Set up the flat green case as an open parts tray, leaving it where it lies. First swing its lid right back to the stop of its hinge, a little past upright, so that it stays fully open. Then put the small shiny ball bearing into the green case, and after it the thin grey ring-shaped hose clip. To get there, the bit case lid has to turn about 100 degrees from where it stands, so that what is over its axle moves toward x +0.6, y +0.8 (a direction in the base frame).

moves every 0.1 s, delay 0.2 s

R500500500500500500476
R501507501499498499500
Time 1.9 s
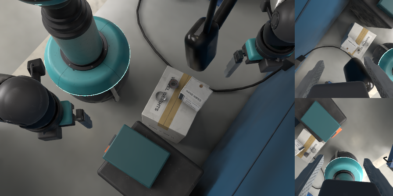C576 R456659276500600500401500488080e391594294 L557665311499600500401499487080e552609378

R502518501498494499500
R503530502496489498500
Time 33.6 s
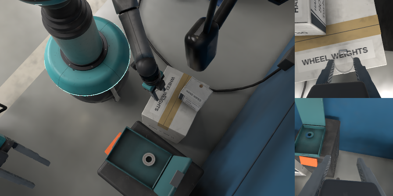C576 R432690251562568462448500415052e349608303 L508775327521597485444500417038e476687394

L501448489500500501500
L507450482
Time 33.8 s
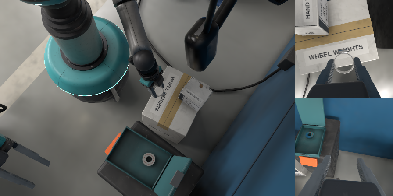C576 R432690251562568462448500415052e349608303 L507764327521597485443499418038e475686398

L511451478500500501500
L511452474500501502500
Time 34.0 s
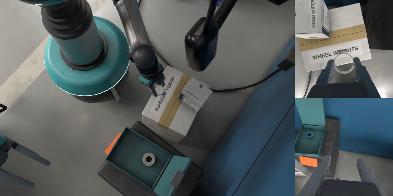C576 R432690251562568462448500415052e349608303 L508753324520597485444499417038e476686397

L508455470
L500460465500500501500
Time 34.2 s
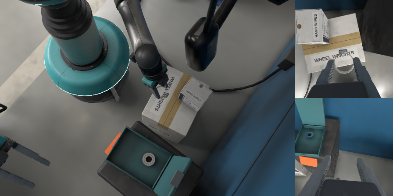C576 R432690251562568462448500415052e349608303 L511742318519597484443498418038e478687392

L491466461
L482476457
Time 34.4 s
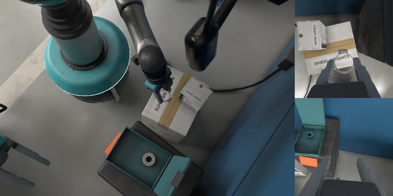C576 R432690251562568462448500415052e349608303 L511733311518597484443497418038e481689384

L475485456500500499500
L470492456500499499500
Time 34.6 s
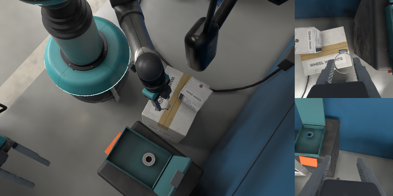C576 R432690251562568462448500415052e349608303 L507727302518597484443497418038e480689374

L468496456500499499500
L467498456
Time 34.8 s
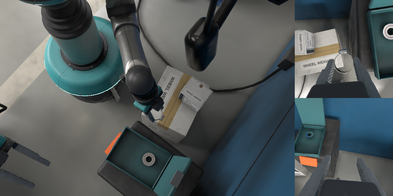C576 R432690251562568462448500415052e349608303 L501725292519597485443498418038e478689365

L467500457500500499500
L469508460
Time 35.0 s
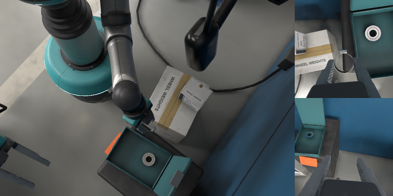C576 R432690251562568462448500415052e349608303 L494724283520597485444499417038e474687356

L472518465e497489473
L484527479e507495486
